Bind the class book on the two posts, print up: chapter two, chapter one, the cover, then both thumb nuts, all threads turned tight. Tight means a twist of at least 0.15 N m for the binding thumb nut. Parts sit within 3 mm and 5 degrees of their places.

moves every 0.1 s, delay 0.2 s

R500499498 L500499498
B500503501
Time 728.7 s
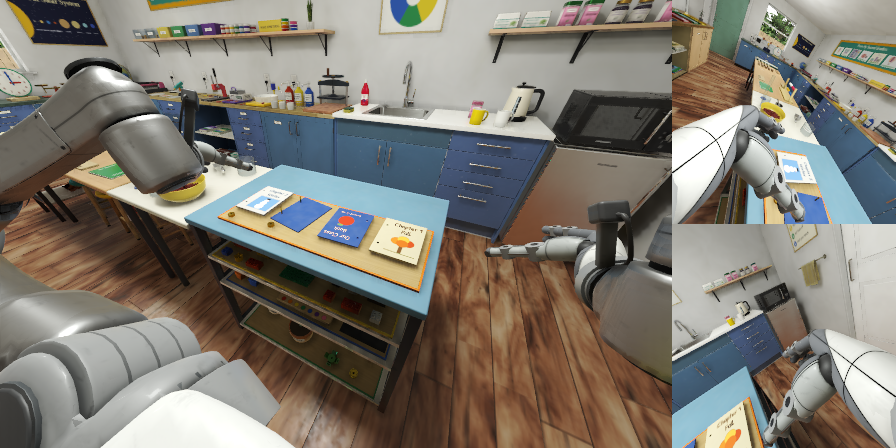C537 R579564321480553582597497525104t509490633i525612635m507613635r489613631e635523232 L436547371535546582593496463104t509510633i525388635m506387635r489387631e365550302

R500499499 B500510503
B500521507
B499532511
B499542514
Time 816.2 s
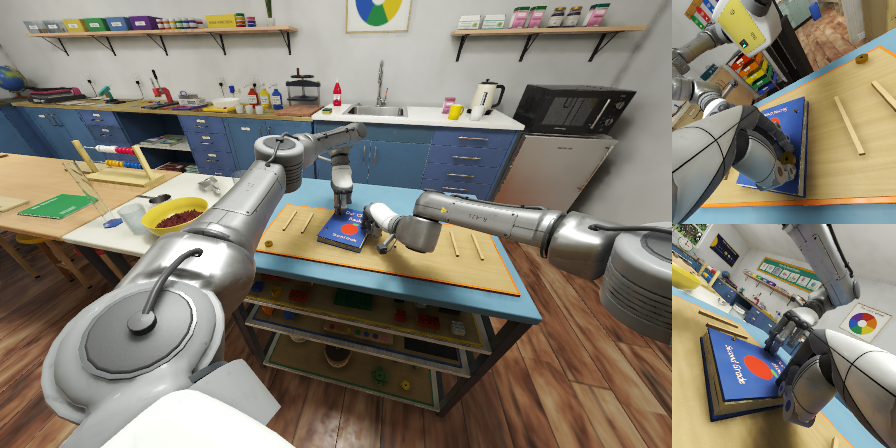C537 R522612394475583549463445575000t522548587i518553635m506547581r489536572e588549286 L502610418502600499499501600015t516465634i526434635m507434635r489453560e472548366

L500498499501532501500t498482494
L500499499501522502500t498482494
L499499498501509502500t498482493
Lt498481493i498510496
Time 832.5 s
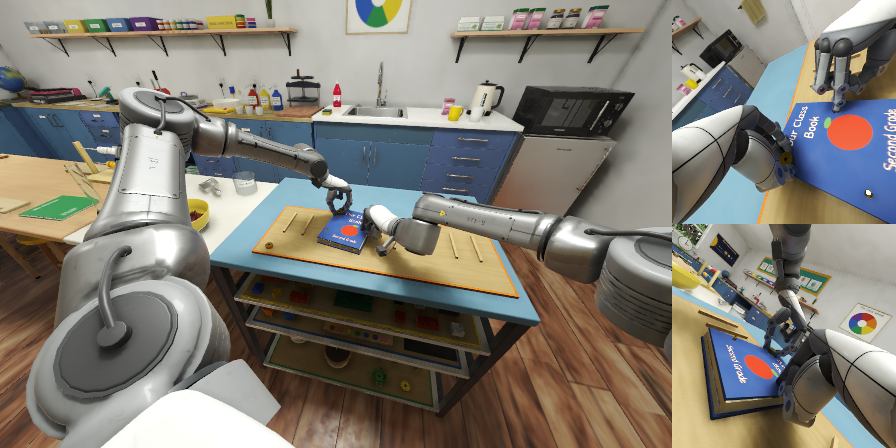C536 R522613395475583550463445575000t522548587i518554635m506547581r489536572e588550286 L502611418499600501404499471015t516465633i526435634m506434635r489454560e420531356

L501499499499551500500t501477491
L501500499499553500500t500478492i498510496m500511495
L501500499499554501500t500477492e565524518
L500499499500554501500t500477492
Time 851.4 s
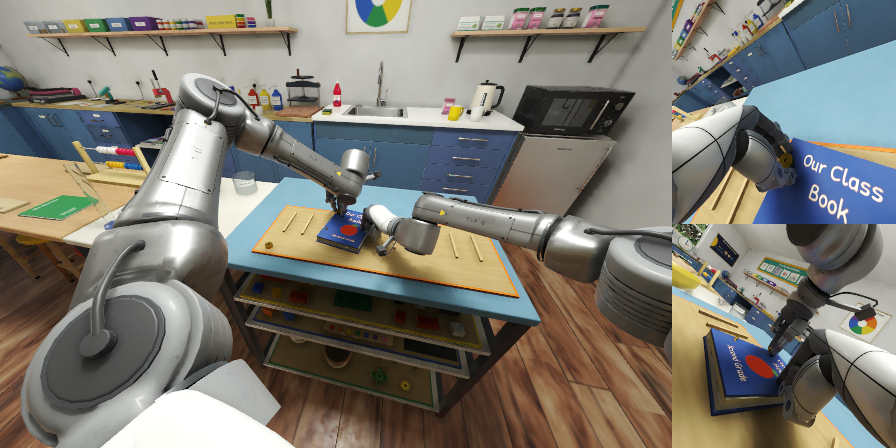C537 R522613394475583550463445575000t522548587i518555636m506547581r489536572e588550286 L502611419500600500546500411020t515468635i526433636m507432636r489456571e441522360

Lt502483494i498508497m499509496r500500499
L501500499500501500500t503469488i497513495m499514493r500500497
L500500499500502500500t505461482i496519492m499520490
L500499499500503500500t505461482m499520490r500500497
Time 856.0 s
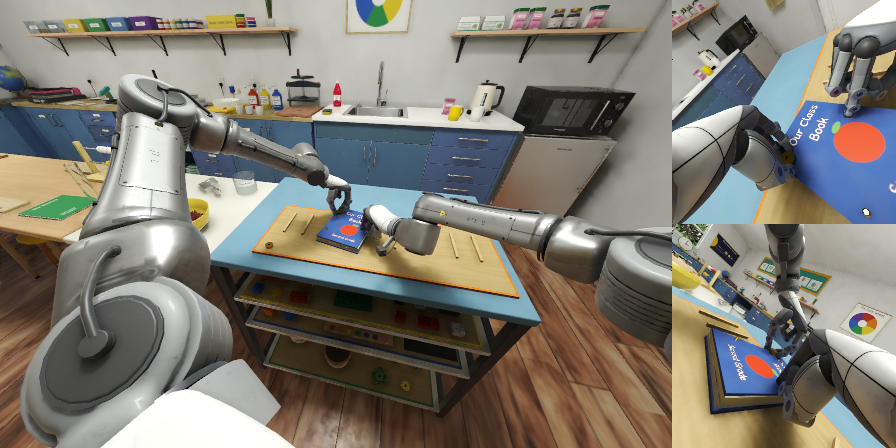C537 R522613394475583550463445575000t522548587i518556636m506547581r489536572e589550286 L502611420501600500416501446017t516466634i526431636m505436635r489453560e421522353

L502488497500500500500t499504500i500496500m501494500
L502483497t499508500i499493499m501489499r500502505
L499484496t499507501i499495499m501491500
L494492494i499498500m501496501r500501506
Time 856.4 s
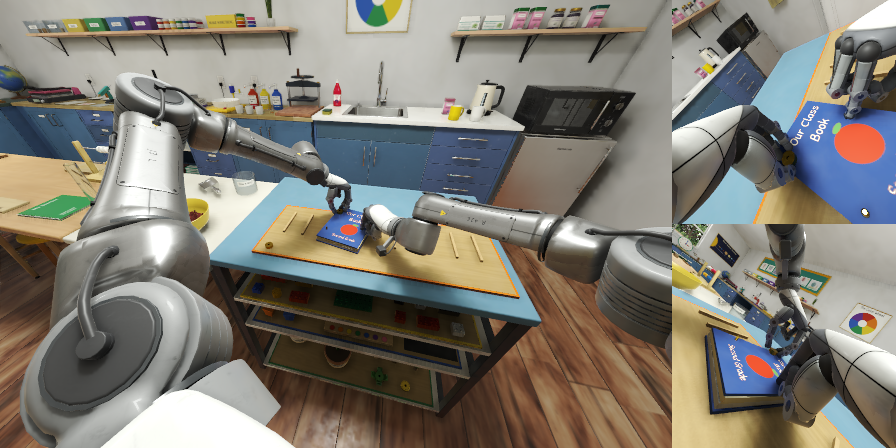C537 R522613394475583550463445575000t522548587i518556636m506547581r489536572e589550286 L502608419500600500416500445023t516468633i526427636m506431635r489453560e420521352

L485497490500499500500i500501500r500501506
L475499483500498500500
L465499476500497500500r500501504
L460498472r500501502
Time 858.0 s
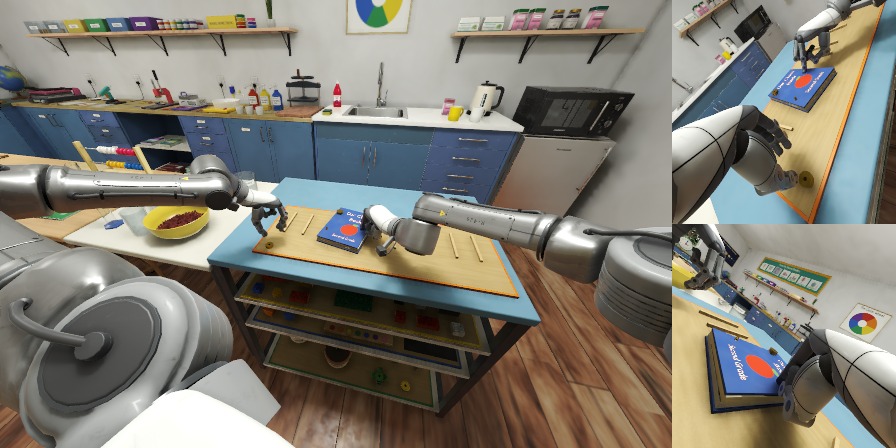C536 R522614395475583550463445575000t522548587i518556636m506547581r489536572e589550287 L448607383501600501424501435033t515474634i526424635m507425636r489457571e371535303

hold
hold
L501504499
L501510497
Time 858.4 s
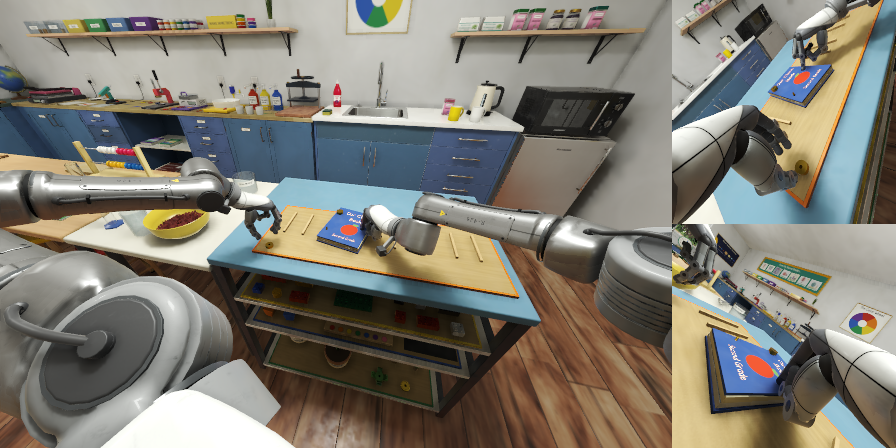C536 R522614395475583550463445575000t522548587i518556636m506547581r489536572e589550287 L446607382500600500424501435033t515474634i526424635m507425636r489457571e370535302

L502518496
L502522497500500501500
L501520498
L500513499500500500500
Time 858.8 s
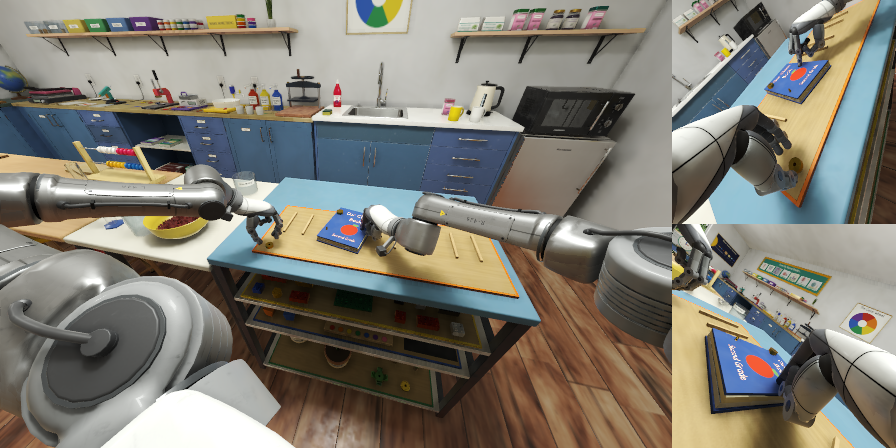C536 R522614395475583550463445575000t522548587i518556636m506547581r489536572e589550287 L447614381500600500424500435033t515474634i526424635m507425636r489457571e371534304

L500507499
hold
hold
Lt500499500i500501500m500502500
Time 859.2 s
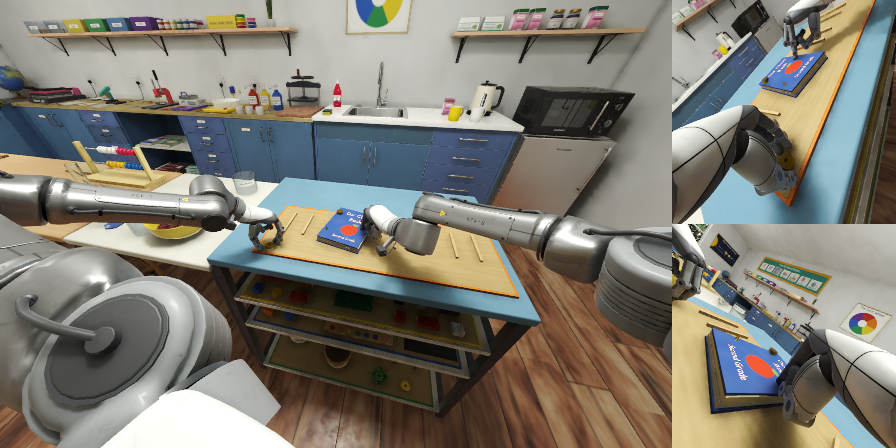C536 R522614395475583550463445575000t522548587i518556636m506547581r489536572e589550287 L447617381500600500424500435033t515474634i526425635m507425635r489457571e372534305

Lt501495500i500505500m500505500
Lt501492500i500508500
Lt501496500i500505500m500505500
Lt501496500i500505500m500505500
Lt501496500i500504500m500505500
Li500503500m500503500
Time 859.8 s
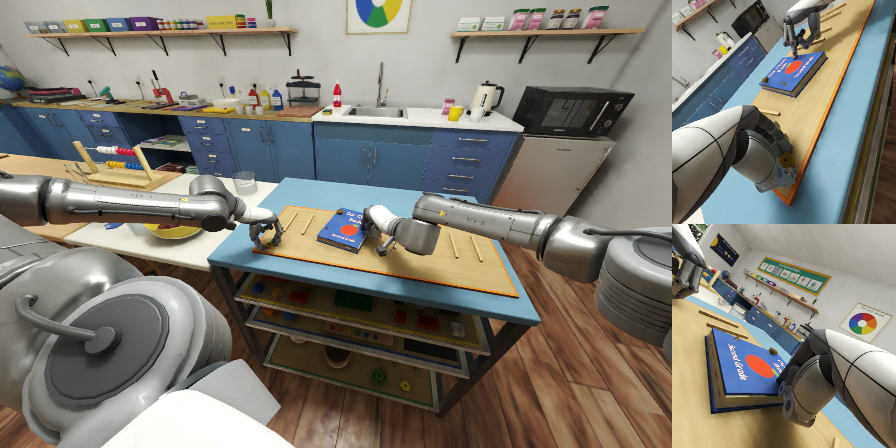C536 R522614395475583550463445575000t522548587i518556636m506547581r489536572e589550287 L447617381500600500424500435022t515469634i526431635m507431635r489457571e372534305

Lt501492498i499503499m500503498
Lt502478493i498509497m500509496r500500497
Lt502475491i498510496m499511495
L500499500t501481494i499508497m499509496r500500497
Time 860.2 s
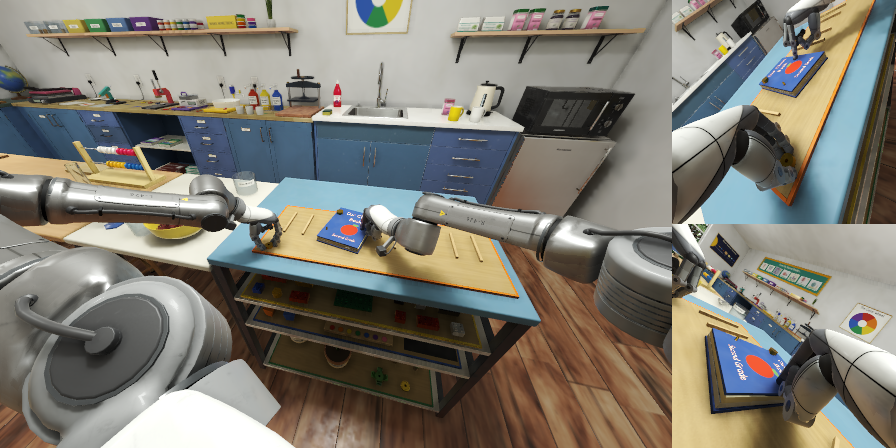C536 R522614395475583550463445575000t522548587i518556636m506547581r489536572e588550287 L447617381500600500424500435017t515468634i525434635m507434635r489457571e372534305

L500496500500498500500t501480493i499510496m499510495r500500497
L500490500500496500500t502479492i498511496m500511495r500500497
L500481500500492500500t501478492r500500497
L502475500500488500500t501478492r500499497
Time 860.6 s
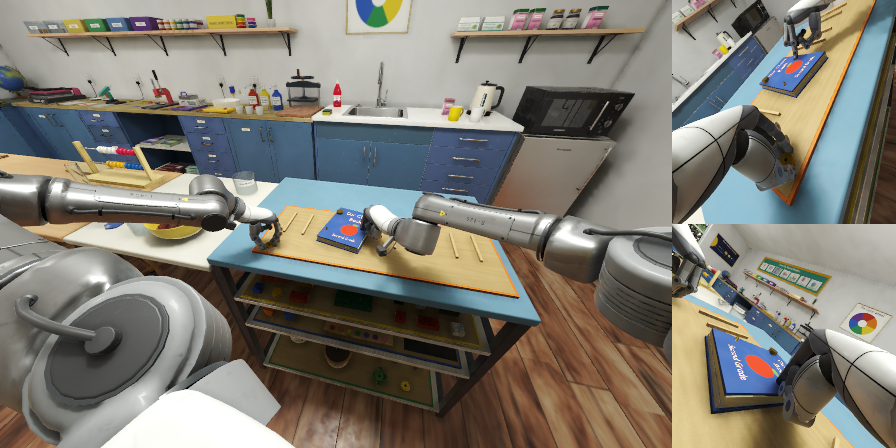C536 R522613395475583550463445575000t522548587i518556636m506547581r489536572e589550286 L447616381500600500425500434015t516466634i526435635m506434635r489457567e372534304

L508475501500484500500t502476491i498512496m500511495r500499497
L515479504500482500500t502476491r500499497
L524487508500482500500t501477491
L531495511500483500500t501477492r500499498
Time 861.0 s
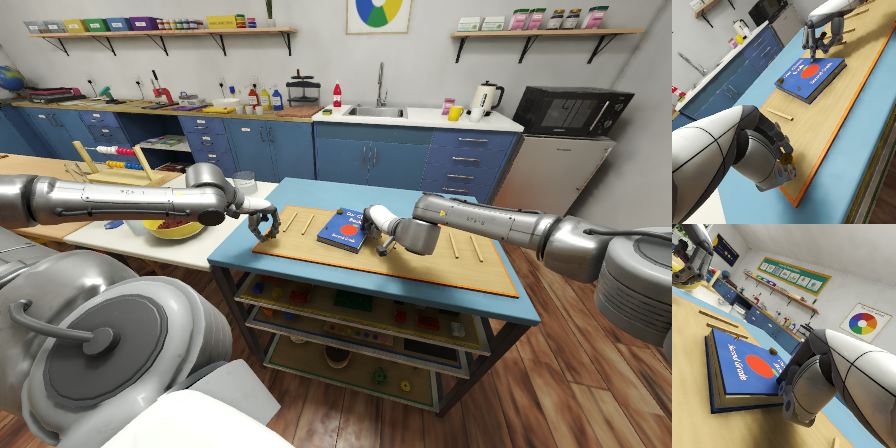C536 R522614395475583550463445575000t522548587i518556636m506547581r489536572e589550287 L448607382500600500440500420015t516466634i525435635m507434635r489456563e371534304

L535500512501482500500t501478492i498511496
L536501512501482500500t501478492r499498499
L536501511500482500500t501479493m499510496
L536500512500482500500t501479493
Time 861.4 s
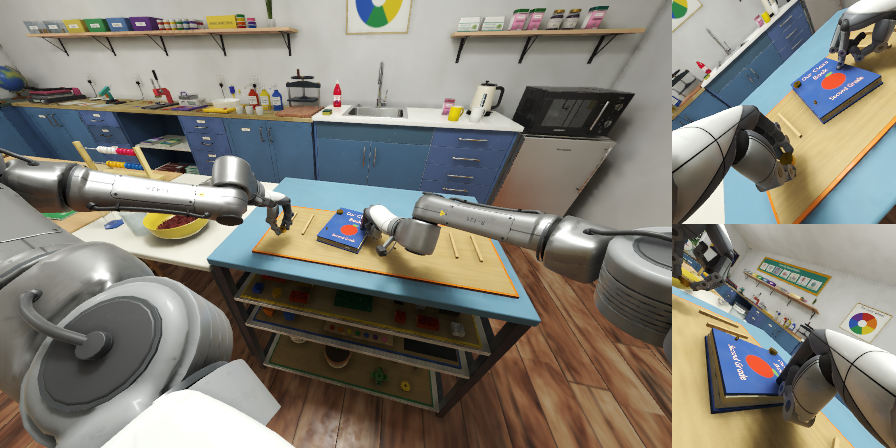C536 R522613395475583550463445575000t522548587i518556636m506547581r489536572e589550286 L461605386500600500462500407015t516466634i526435635m507434635r489454561e380531320

L536500512500482500500t501480493i498510497
L535500511501482500500t500480493
L532500510501483500500t500480494
L528500509500486500500t500480493
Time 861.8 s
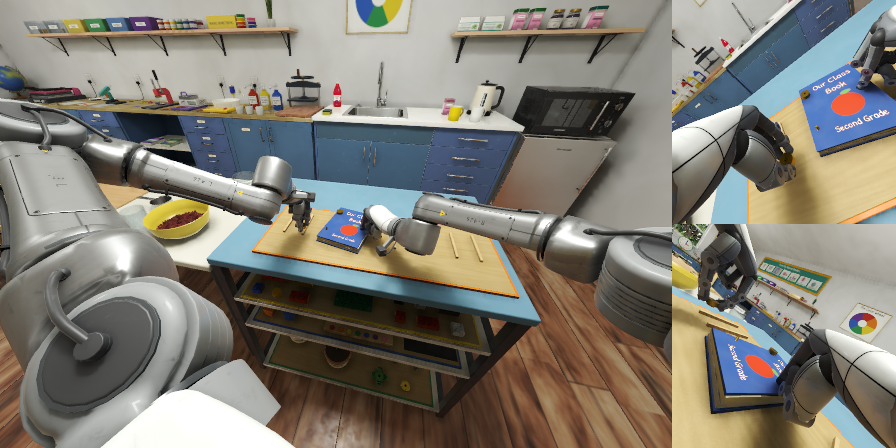C536 R522613395475583550463445575000t522548587i518556636m506547581r489536572e588550286 L476605391500600499488499401015t516466634i525434635m506434635r488453560e396525338

L520499507500490500500t500480493
L513499504500494500500t500481493
L505499501501497500500t500481493
Lt500481493
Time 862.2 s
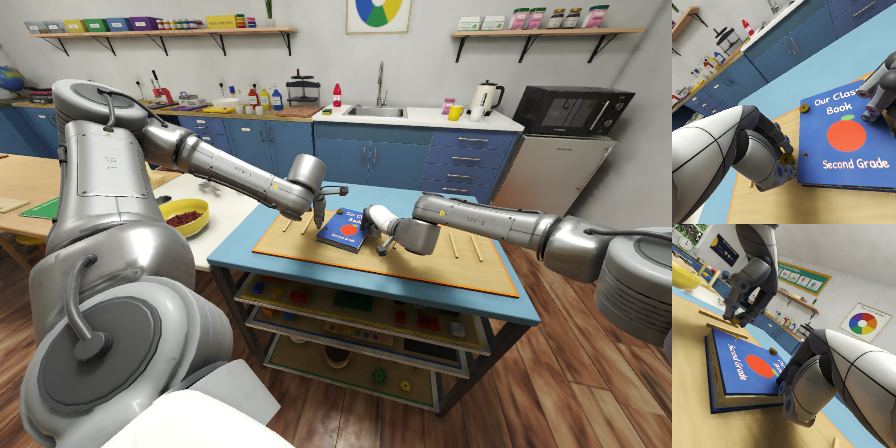C537 R521613394475583550463445575000t522548587i518556636m506547581r489536572e588550286 L486606395500600500506500400015t516466634i525434635m506434635r488453560e408522346

L500500499t500480493i499511496
Lt500479493
Lt500478492m500511495
L503500501t500478492
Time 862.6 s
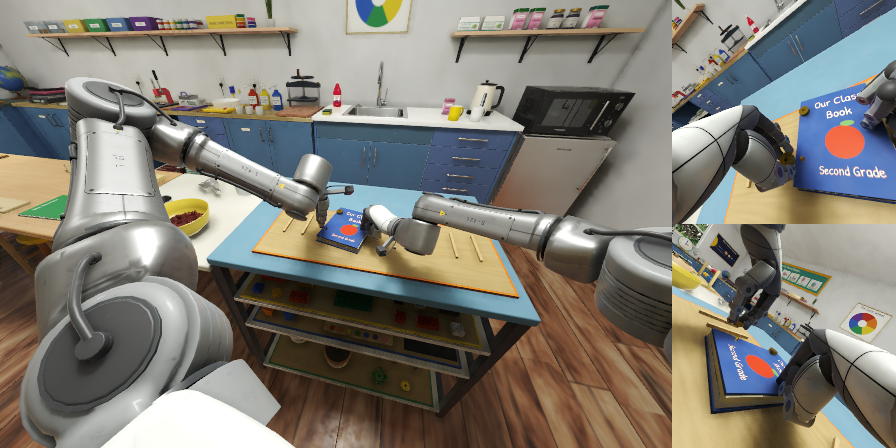C537 R522613395475583550463445575000t522548587i518556636m506547581r489536572e588550286 L487606395500600500508500400015t516466633i526435635m506434635r488453560e409522347

L505501502t500479493i497511496
L508503502499500500500t500479493
L509505502t499479493
L507505501t499479493m499510496
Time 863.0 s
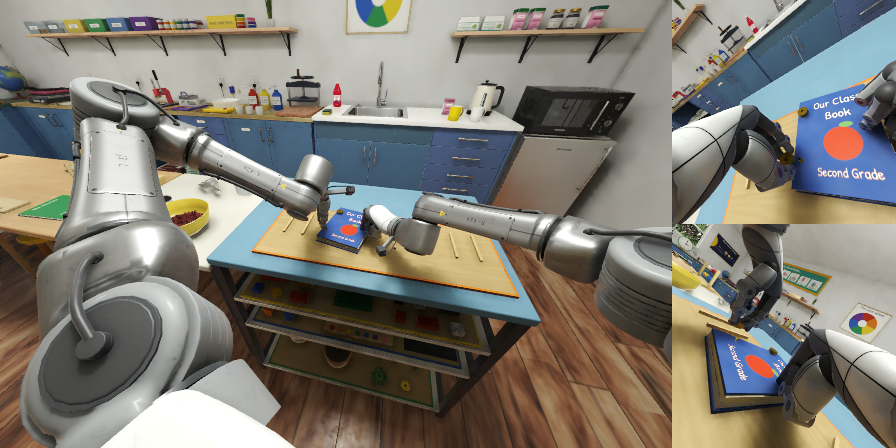C536 R522613395475583550463445575000t522548587i518556636m506547581r489536572e588550286 L489606396500600500508500400015t516466634i526435635m507434635r488453560e411522348

L503504501t499479493
L501502500t499479493i498510496
Lt499479493
Lt499479493
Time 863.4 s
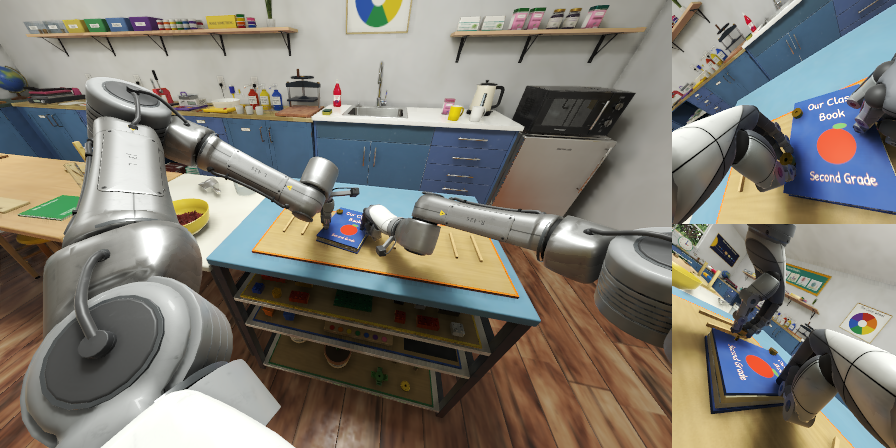C537 R522613394475583550463445575000t522548587i518556636m506547581r489536572e588550286 L491608396500600499508499400015t516466634i525435635m506435635r488453560e413523350

Lt499478492i499511496
Lt499477492m500510495
L500501499t499477492i498511496m500511495
L500503499t499477492
